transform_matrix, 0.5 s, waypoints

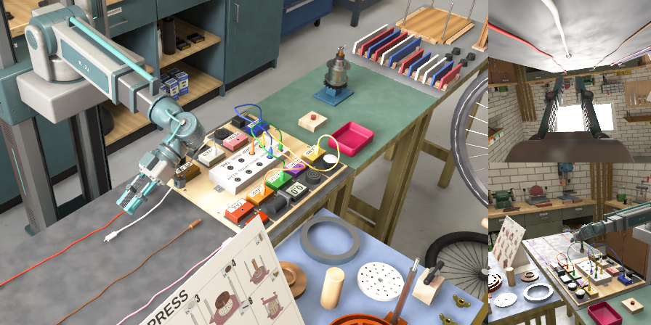R 587 -213 71, -3 -85 -52, 99 -9 10, 20. Camera 1369 -743 960, -49 60 -63, 75 66 5
matrix: 0.128 0.991 -0.026 0.587 0.515 -0.089 -0.853 -0.213 -0.848 0.096 -0.522 0.071; gripper: 0.020

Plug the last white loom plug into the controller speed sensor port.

matrix: 0.004 1.000 -0.003 0.587 0.480 -0.005 -0.878 -0.247 -0.878 0.002 -0.480 0.017
